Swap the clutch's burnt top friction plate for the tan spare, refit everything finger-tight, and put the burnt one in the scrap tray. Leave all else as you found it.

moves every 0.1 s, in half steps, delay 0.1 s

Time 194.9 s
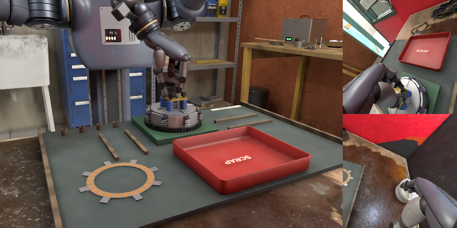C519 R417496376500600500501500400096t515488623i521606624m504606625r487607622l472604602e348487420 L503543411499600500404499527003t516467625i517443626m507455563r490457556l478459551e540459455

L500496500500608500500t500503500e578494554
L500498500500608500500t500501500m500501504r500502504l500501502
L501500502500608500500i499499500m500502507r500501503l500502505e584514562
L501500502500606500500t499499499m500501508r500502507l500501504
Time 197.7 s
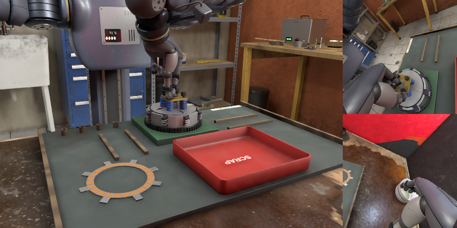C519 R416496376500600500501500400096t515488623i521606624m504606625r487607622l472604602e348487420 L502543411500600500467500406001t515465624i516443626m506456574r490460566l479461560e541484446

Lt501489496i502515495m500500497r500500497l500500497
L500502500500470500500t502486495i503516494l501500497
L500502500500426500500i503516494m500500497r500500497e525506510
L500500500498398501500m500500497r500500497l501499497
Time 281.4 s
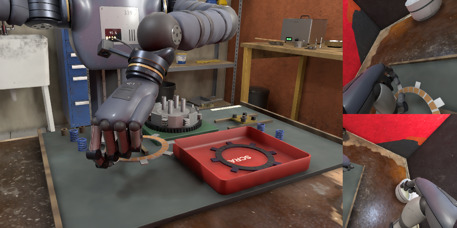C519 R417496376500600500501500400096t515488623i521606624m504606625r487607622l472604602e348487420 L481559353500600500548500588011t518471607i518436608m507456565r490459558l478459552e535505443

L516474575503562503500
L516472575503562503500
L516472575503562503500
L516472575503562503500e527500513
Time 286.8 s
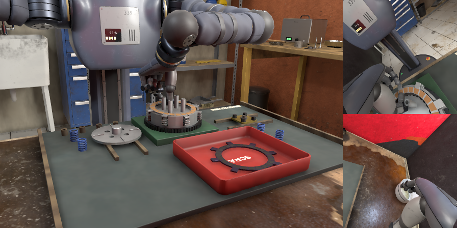C519 R417496376500600500501500400096t515488623i521606624m504606625r487607622l472604602e348487420 L497555429500600506547506412011t517471607i518436608m507455564r490458557l478459552e561508457

L500508500495500498500
hold
L500502500497500499500
hold
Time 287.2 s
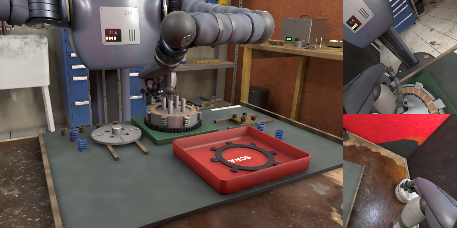C519 R417496376500600500501500400096t515488623i521606624m504606625r487607622l472604602e348487420 L497557429501600503547502412011t517471607i518436608m507455564r490458557l478459552e561508457

hold
Lt499498499i500504499
Lt500499500i500501500
Lt500501500i500499500
Lt500502500i500497500
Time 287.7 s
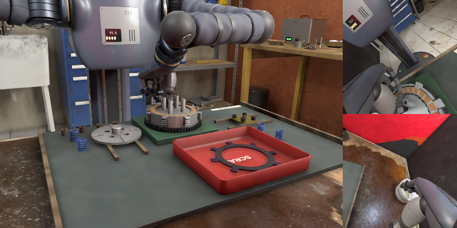C519 R417496376500600500501500400096t515488623i521606624m504606625r487607622l472604602e348487420 L497557429502600502548501412011t517471607i518436608m507455564r490458557l478459552e561508457

Lt500504500i500496500
Lt500505500i500495500
Lt499506500i499494500m500501504r500501504l500502502
Lt499503499i499496499m500501507l501502503
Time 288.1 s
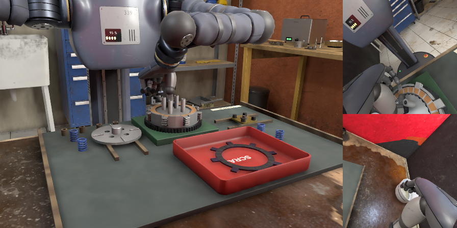C519 R417496376500600500501500400096t515488623i521606624m504606625r487607622l472604602e348487420 L497557429502600502547501412016t517475607i518432608m507455564r490458557l478459552e561508457

Lm500501507r500501503l501502503
Lm500500506r500500502l500500505
L500496500r500500502l500500504
L501472502e502482499
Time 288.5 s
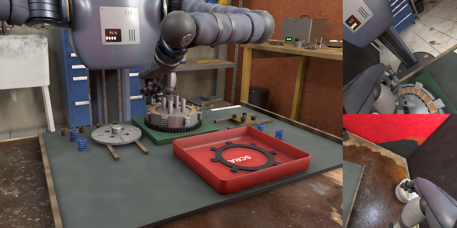C519 R417496376500600500501500400096t515488623i521606624m504606625r487607622l472604602e348487420 L497557429502600502547501412021t516478606i517428607m507457572r490459561l479461556e561508457

L501446502r500500502e504464499
L500434500r500500502
L498438501r500500502l500500501
L500462500
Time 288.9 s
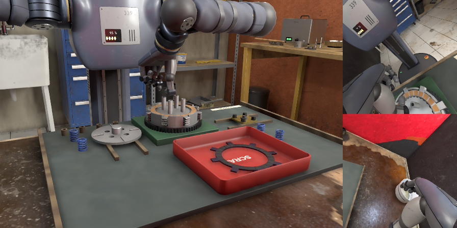C519 R416496376500600500501500400096t515488623i521606624m504606625r487607622l472604602e348487420 L497547429502600502547501412021t516478606i517428607m507456574r490459564l479461559e562502457

Lr500501501
Lr500501501
hold
hold
Lt501502504i499496506
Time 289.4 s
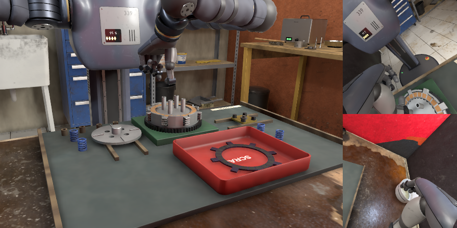C519 R417496376500600500501500400096t515488623i521606624m504606625r487607622l472604602e348487420 L497542429502600502547501412021t516478606i517428607m507456574r490460566l478461560e562500457

Lt501510514i497486515
Lt501523517i498474516
Lt500530512i499472509
Lt500524504i501482502
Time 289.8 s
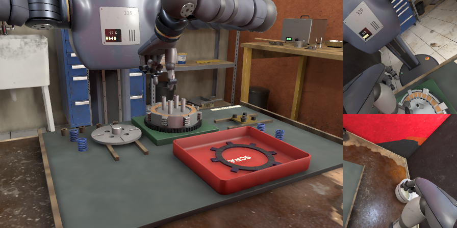C519 R417496376500600500501500400096t515488623i521606624m504606625r487607622l472604602e348487420 L497542429502600502547501412038t518488619i514413622m507456574r490460566l478461560e561500457

Lt499513500i501492499
Lt498505500
Lt498502500
hold
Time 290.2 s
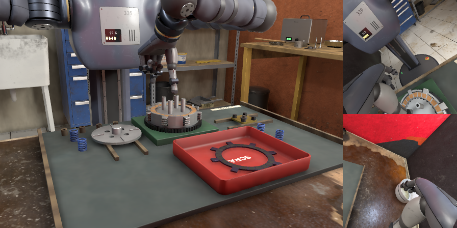C519 R417496376500600500501500400096t515488623i521606624m504606625r487607622l472604602e348487420 L497542429502600502547501412071t516512623i515395624m507456574r490460566l478461560e561500457

hold
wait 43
L490478491t500495501i500512502
L479464478t500488501i500519502
L464490460501500502500t500485501
